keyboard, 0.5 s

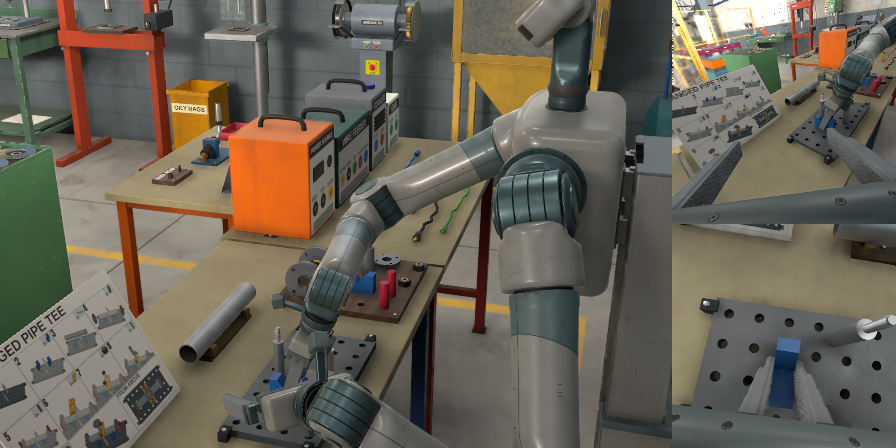R -103 965 1443, -32 94 11, 32 0 95, 28. L -106 726 1090, -42 41 81, 89 0 46, 128. Base. Camera 986, 0 38 92, 100 1 0

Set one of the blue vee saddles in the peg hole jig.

R> f3 w1 z16
